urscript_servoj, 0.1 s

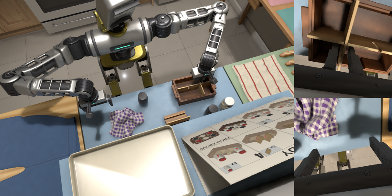R joints 118 55 -102 128 -71 89 -109, 327 -188 982, 0 0 -100, 0 -100 0, 110. L joints 91 93 -93 130 89 -89 35, 298 362 889, 0 0 -100, -5 -100 0, 22. Torso joints 350. Base. Camera 713 -22 1849, -38 7 -92, 28 96 -4
servoj([2.0661, 0.9588, -1.7879, 2.2382, -1.2320, 1.5504, -1.8958]) # right
rq_move(0) # right
servoj([1.5916, 1.6162, -1.6163, 2.2656, 1.5532, -1.5524, 0.6026]) # left
rq_move(205) # left
set_torso([0.350])
set_base([0.000, 0.000, 0.0000])

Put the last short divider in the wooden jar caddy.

servoj([1.6334, 1.6101, -1.5513, 2.2595, 1.6200, -1.6357, 0.6127]) # left
